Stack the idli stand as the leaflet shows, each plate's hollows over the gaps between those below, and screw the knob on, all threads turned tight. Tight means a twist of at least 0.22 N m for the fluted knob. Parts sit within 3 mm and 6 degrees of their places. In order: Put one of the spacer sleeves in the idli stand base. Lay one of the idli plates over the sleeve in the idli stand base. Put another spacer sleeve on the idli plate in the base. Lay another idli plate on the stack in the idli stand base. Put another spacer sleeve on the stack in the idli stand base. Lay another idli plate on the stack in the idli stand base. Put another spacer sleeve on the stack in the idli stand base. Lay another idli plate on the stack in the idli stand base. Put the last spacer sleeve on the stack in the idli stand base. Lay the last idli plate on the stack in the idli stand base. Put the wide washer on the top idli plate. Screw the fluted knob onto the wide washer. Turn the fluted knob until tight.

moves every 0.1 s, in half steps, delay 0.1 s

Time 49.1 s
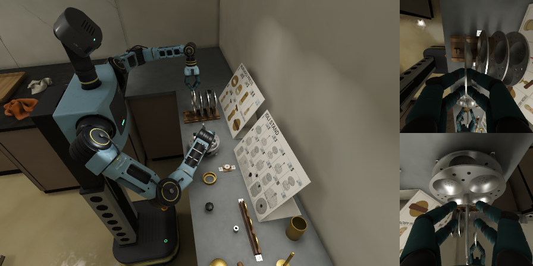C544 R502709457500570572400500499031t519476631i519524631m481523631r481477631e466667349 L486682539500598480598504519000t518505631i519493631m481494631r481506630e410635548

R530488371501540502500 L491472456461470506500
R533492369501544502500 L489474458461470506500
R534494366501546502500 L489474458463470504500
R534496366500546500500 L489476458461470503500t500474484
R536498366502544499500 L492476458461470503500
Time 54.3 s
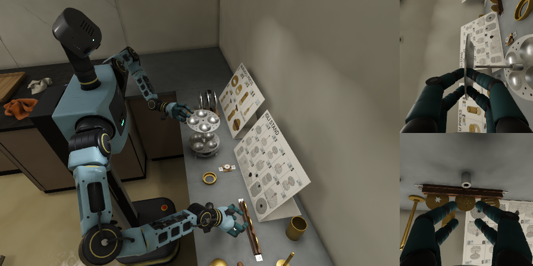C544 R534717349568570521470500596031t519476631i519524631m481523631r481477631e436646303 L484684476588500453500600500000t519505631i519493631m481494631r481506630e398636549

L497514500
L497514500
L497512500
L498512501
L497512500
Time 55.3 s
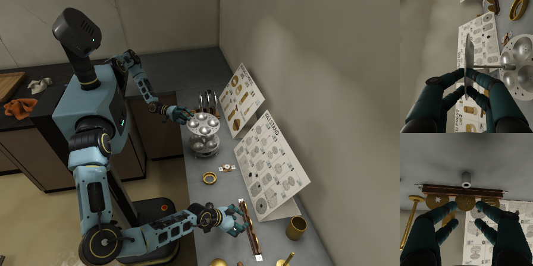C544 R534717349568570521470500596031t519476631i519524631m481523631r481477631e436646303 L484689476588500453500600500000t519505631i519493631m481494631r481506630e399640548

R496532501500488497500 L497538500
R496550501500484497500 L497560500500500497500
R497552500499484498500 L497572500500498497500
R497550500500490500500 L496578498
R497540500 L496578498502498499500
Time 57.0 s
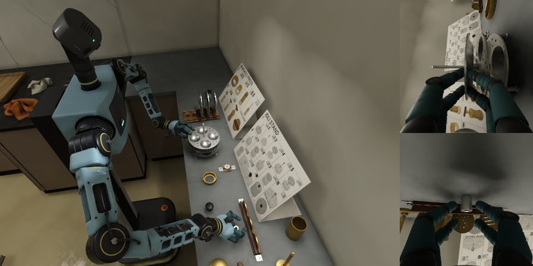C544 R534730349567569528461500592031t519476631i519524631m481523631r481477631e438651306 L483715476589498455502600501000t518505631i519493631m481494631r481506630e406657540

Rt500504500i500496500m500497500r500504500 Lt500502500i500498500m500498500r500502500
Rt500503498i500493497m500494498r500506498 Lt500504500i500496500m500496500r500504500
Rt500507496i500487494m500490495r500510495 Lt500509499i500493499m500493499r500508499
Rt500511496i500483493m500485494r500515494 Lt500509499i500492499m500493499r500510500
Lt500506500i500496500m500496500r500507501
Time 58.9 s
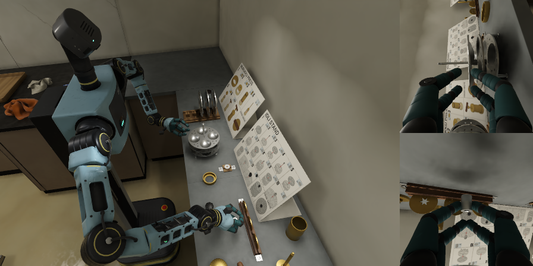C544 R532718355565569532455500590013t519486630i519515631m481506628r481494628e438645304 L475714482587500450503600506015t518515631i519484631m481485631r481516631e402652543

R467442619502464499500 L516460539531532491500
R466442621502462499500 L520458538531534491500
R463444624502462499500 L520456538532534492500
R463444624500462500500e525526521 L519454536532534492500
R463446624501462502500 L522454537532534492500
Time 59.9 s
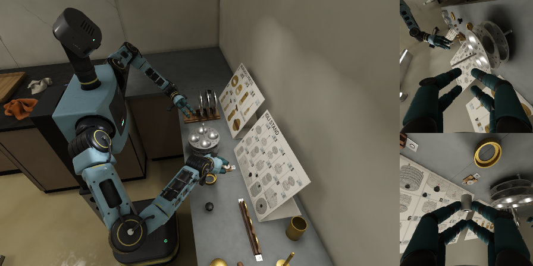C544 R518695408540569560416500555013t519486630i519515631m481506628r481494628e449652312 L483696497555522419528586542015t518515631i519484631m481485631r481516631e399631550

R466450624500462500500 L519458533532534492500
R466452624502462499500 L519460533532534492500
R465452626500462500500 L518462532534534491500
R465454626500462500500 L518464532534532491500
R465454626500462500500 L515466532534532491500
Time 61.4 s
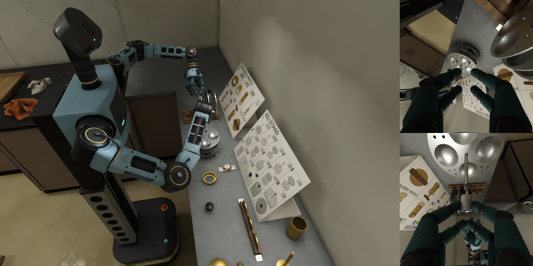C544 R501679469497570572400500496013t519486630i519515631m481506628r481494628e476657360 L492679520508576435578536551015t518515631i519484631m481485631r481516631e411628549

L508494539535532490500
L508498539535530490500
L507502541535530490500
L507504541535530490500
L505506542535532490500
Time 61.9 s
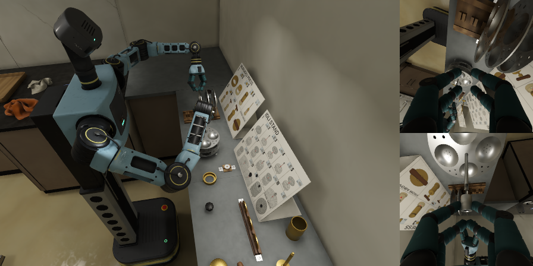C544 R501679469497570572400500496013t519486630i519515631m481506628r481494628e476657359 L495678530501590456590518539015t518515631i519484631m481485631r481516631e417627548

L505506542535532490500
L505510542535532490500
L505512542534530488500e503488500
L503518536530526489500e503494500
L502528524521518494500
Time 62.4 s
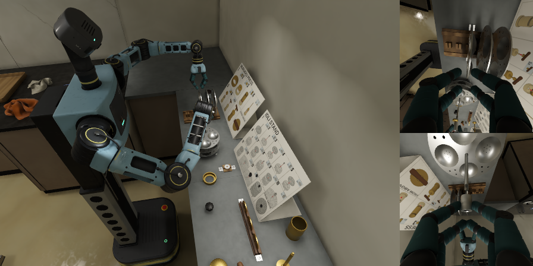C544 R501679469497570572400500496013t519486630i519515631m481506628r481494628e476657359 L496681540501598479598503520015t518515631i519484631m481485631r481516631e419626548

R499498498 L499530511
L498520501
L499508498502500499500
hold
L498498497
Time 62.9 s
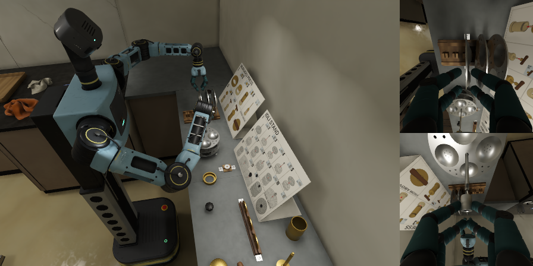C544 R501679470497570572400500496013t519486630i519515631m481506628r481494628e476657360 L497685543502599486599500514015t518515631i519484631m481485631r481516631e419626548

hold
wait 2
R498500494 L498498494
hold
hold
R498498497
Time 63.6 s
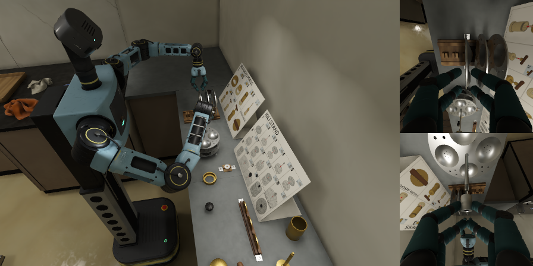C544 R501679469497570572400500496013t519486630i519515631m481506628r481494628e476657359 L497685542502599486599500514015t518515631i519484631m481485631r481516631e418626548

hold
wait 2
R498502497
R498504497
R498508497
R498508497
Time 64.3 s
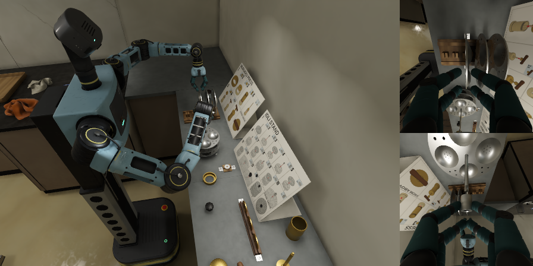C544 R501680469497570572400500496013t519486630i519515631m481506628r481494628e476657359 L497685542502599486599500514015t518515631i519484631m481485631r481516631e418626548

R498510497
R498510497
R498510497
R499510498
R499510498
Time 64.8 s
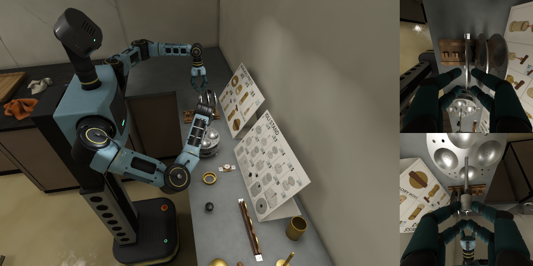C544 R501682469497570572400500496013t519486630i519515631m481506628r481494628e476658359 L497685542502599486599500514015t518515631i519484631m481485631r481516631e418626548

R499508498
R498504497
hold
hold
R498516497 L500510497501500502500
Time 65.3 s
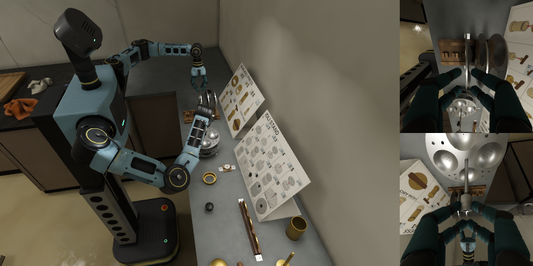C544 R501683469497570572400500496013t519486630i519515631m481506628r481494628e475659359 L497685542502599486599500514015t518515631i519484631m481485631r481516631e418626548

R498536497 L502522496501500504500
R499556498 L502532496
R499568498 L500534497501500504500
R498574497 L498532497
R498576497 L496528498
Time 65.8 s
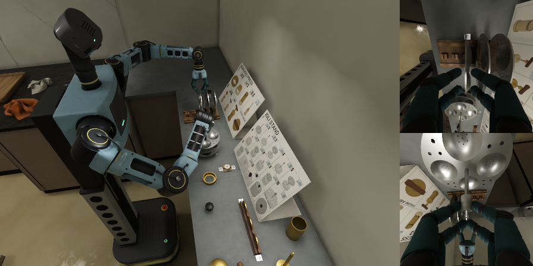C544 R501693469497570572400500496013t519486630i519515631m481506628r481494628e473662359 L497691542500599486599502514015t518515631i519484631m481485631r481516631e421628547

R498568497 L496518498
R496558498
R496542498
R498528497
R499514498
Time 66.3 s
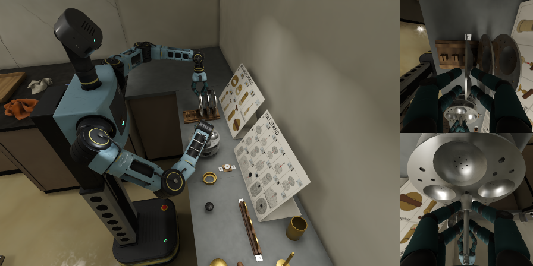C544 R501706469497570572400500496013t519486630i519515631m481506628r481494628e470666360 L497694542499599486599503514015t518515631i519484631m481485631r481516631e421629547

hold
L499498498
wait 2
Rt500507497i500488496m500495498r500505498 Lt500496500i500505500m500505500r500495500
Rt500502499i500496499m500498499r500502499
Rt500499500i500501500m500501500r500499500 Lt500496500i500505500m500505500r500495500
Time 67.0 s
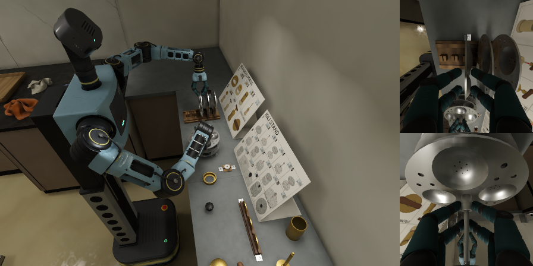C544 R501708469497570572400500496013t519486630i519515631m481506628r481494628e469667360 L497694542499599486599503514013t518515631i519485631m481485631r481515631e421629547

Rt500497500i500503500m500503500r500497500 Lt500496500i500505500m500505500r500495500
Rt500495500i500505500m500505500r500495500 Lt500496500i500505500m500505500r500495500
Rt500491500i500508500m500512502r500488502 Lt500496500i500505500m500505500r500495500
Rt500494501i500505500m500512503r500487503 Lt500496500i500505500m500501500r500499500
Rm500510502r500489502 Lt500495498i500509496m500509496r500491496
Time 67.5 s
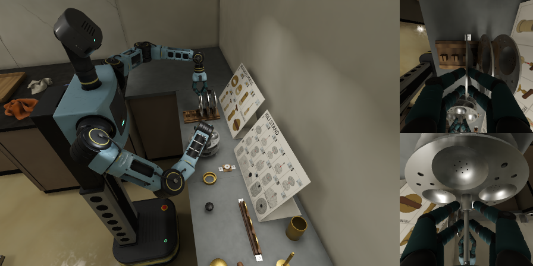C544 R501708469497570572400500496024t519480631i519520631m481512628r481488628e469667360 L497694542499599486599503514001t518509631i519492632m481492632r481508632e421629547

Rm500506501 Lt500486492i500524486m500524486r500476486
Rm500504501r500496501 Lt500477485i500535473m500536473r500464473
Lt500476483i500537470m500537470r500463470
Lt500477485i500536471m500536471r500464471
R498496494 L498492497
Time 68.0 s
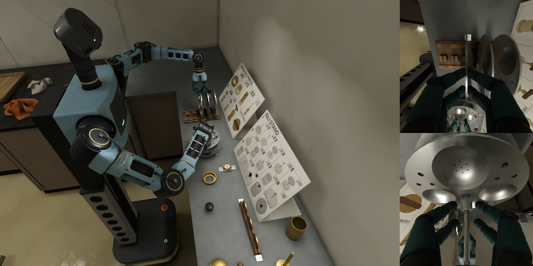C544 R501708469497570572400500496030t519476631i519523631m481522631r481477631e469667360 L497694542499599486599503514000t518506630i519494631m481494631r481506631e421629547

R498488478 L498476497t500479488i500533475m500534475r500466475
R500478462 L498456497t500484491i500526482m500527482r500473482
R501466438 L497436493496496501500
R505460419501502502500 L497424487489492506500t500483491i500528481m500529481r500471481
R513468400498510504500 L494430477480484511500t500481489i500532477m500532477r500468477
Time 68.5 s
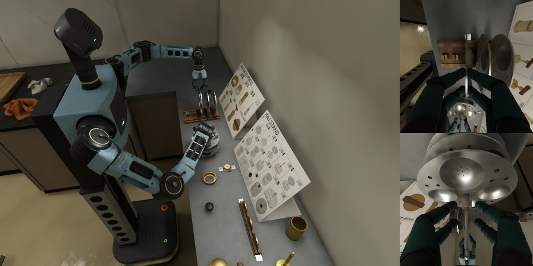C544 R502705464498570572400501496031t519476631i519523631m481523631r481477631e469666355 L497688542499599486599503515000t518506630i519494631m481494631r481507631e421627547

R523480387495518504500 L491444469474480516500t500478486i500534473m500535473r500465473
R529494377494526505500 L487460464469476519500t500477485i500536471m500536471r500464471
R536498372494530505500 L484468464468474521500
R538502368494532505500 L483472463466472522500t500478486
R541502365492534506500 L483472463466472522500
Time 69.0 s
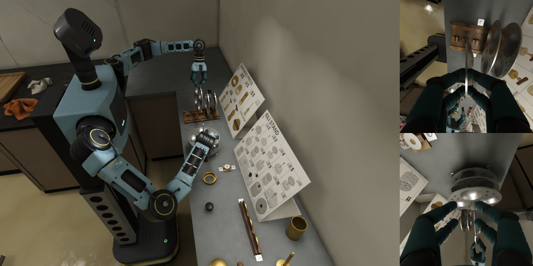C544 R507700441506571570401498510031t519476631i519523631m481523631r481477631e465662336 L495677536492594468595517527000t518506629i519494630m481494631r481506630e423626547

R539504364492534506500 L484472461466474522500
R541504365492534506500 L486474460468474521500
R541508365492534506500 L488476459469474522500
R541508365494534505500 L488478459467472523500
R541508365494536505500 L490478459467472523500
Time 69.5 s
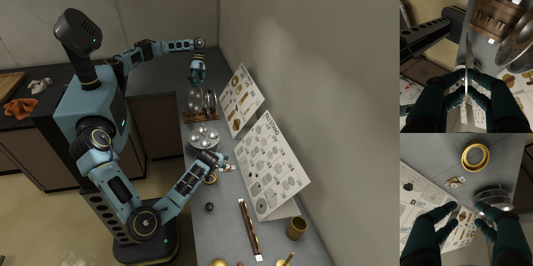C544 R516701412519576562406495535031t519476631i519523631m481523631r481477631e456655319 L492671527487582444583540539000t518506629i519494630m481494631r481506630e423627546

R539508366492536506500 L489480458467472523500
R540508368491536505500 L492480458469474522500
R540510368491534505500e473458466 L492482455467474523500
R540510368493534503500e478460472 L495486455467474523500
R542510367494534505500 L495488455469474525500
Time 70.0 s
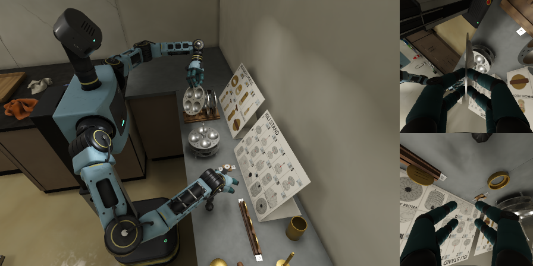C544 R525703383532580552419494558031t519476631i519523631m481523631r481477631e448646308 L491667518488564424566562542000t518506629i519494630m481494631r481506630e421629547

R540512368492534506500 L497492454469474525500
R540514368492534506500 L497496454469472525500
R540514368491534505500 L498502453469472525500
R539514369491534505500 L501506453470472524500
R539514369491536505500 L501512453469472522500
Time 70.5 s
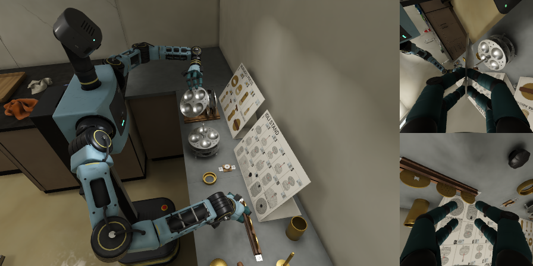C544 R535706355539583539436494577031t519476631i519523631m481523631r481477631e445640305 L491665508495544410544582537000t518506629i519494630m481494631r481506630e418631547

R539514369491536505500 L505518452469472522500
R542514369491536505500 L505524452467472523500
R541516372491534505500 L507530451467472523500
R538524380493532503500 L507532451469472522500
R533530394493528503500 L507534451469472522500
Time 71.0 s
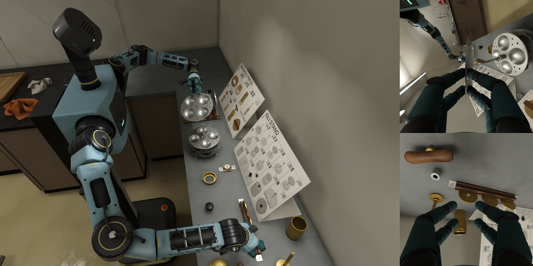C544 R544710326544587523458497591031t519476631i519523631m481523631r481477631e446641306 L493668497509522403522595524000t518506629i519494630m481494631r481506630e414634548

R521538430494518502500 L508534453469472522500
R511540466496510501500 L505536452471472521500
R501532492 L504542461477478519500e505522493
L502548470483484514500e509522493
L500550484
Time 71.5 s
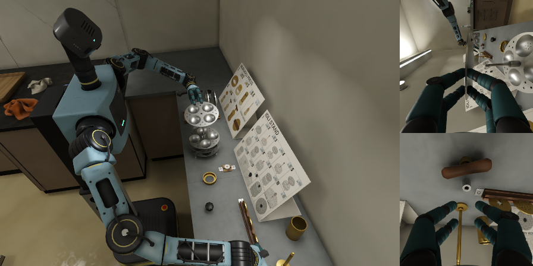C544 R549717312544588515470499595030t519476631i519523631m481523631r481477631e451646310 L495676487526504403503600505000t518506629i519494630m481494631r481506630e413638547

L498544494
L499530498498498501500
Lt500479487m500537470
hold
hold
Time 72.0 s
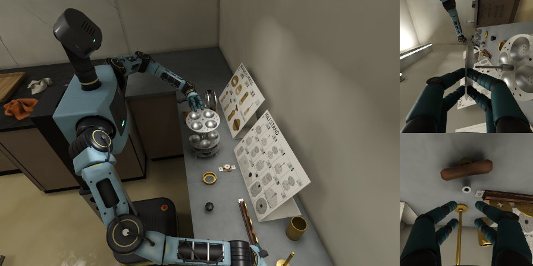C544 R549718312545588515470499595030t519476631i519523631m481523631r481477631e451647310 L496684485530501404499600500000t518506629i519494630m481494631r481506630e415642546

hold
L497498500
R498498501 L497498500499500498500
R498498504 L497498502
hold
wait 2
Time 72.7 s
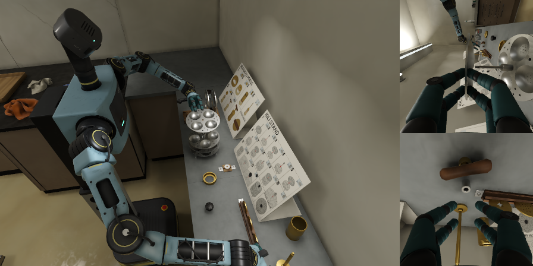C544 R549718312545588515470500595030t519476631i519523631m481523631r481477631e451647310 L496684485530500405500600500000t518506629i519494630m481494631r481506630e415642546

hold
L497500500
L498502501
L498504501
L498508501
L498512501
L497514500
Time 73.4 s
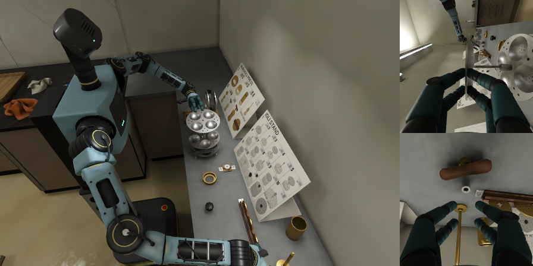C544 R549718312545588515470499595030t519476631i519523631m481523631r481477631e451647310 L496685485530500404500600500000t518506629i519494630m481494631r481506630e415643545

L497512500
L497512500
L497512500
L498514501
L498514501
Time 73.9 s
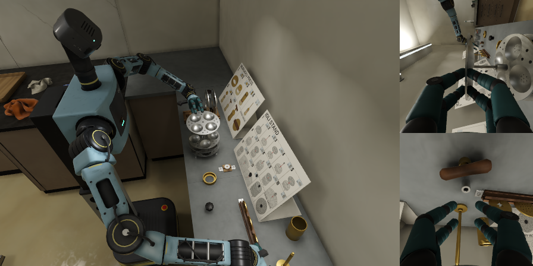C544 R549718312545588515470499595030t519476631i519523631m481523631r481477631e451647310 L496688485530500404500600500000t518506629i519494630m481494631r481506630e416644545

L497510500
hold
L497500500
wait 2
R497514500499496498500 L497516500500498500500t500480488r500464471
R497532500499492498500 L497536500502498499500
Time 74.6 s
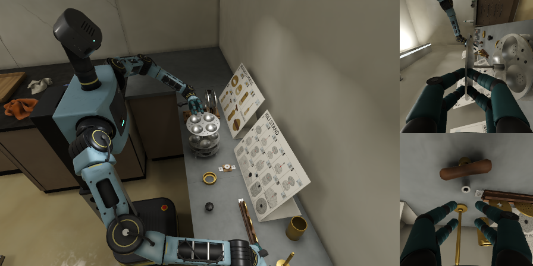C544 R549718312545588515470499595030t519476631i519523631m481523631r481477631e451647310 L496690485530500405500600500000t518506629i519494630m481494631r481506630e417645544

R496548501499490498500 L494556499502496499500
R497552502500490500500 L494566499503496500500
R498548501 L494566499
R498540501 L494558499503496500500
R498524501 L496544498
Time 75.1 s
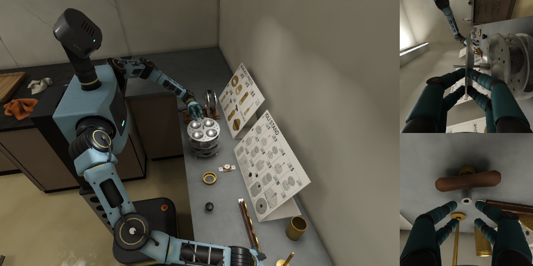C544 R548727312544588517464500593030t519476631i519523631m481523631r481477631e453651314 L495701485532501405500600501000t518506629i519494630m481494631r481506630e419651541

L496528498
L497514500
hold
hold
hold
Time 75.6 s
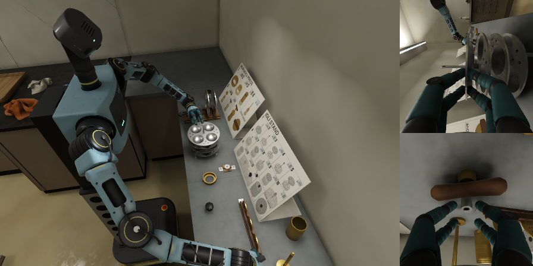C544 R549730312544588517464500593030t519476631i519523631m481523631r481477631e454653316 L495707485533502406500600502000t518506629i519494630m481494631r481506630e420654539

hold
Rt500507500i500494500m500494500r500506500 Lt500484492i500529480m500530479r500471480
Rt500504499i500497499m500497499r500503499 Lt500495498i500511495m500511495r500489495
Rt500506498i500492498m500492498r500508498 Lt500501500i500499500m500499500r500501500
Rt500506500i500495500m500495500r500505500 Lt500503500i500497500m500497500r500503500
Rt500504501i500497501 Lt500504500i500495500m500495500r500505500
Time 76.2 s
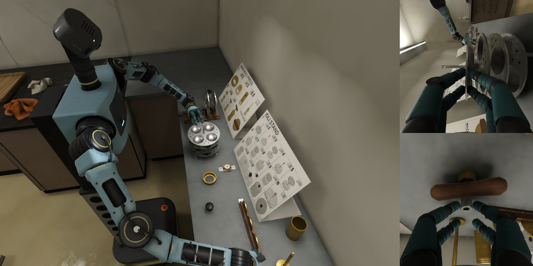C544 R549730312544588517464500593019t519482630i519518630m481518630r481482630e454653316 L495707485533502406500600502000t519508630i519492631m481492631r481508631e420654539

Rt500500501i500497501m500497501r500503501 Lt500507501i500492500m500492500r500507500
Rt500497500i500502500m500496500r500504500 Lt500507501
Rt500503499i500498499m500499499r500501499 Li500496500m500496500
Rt500508497i500492497m500494497r500506497 Lt500501500
Rt500512496i500485495m500489495r500511495
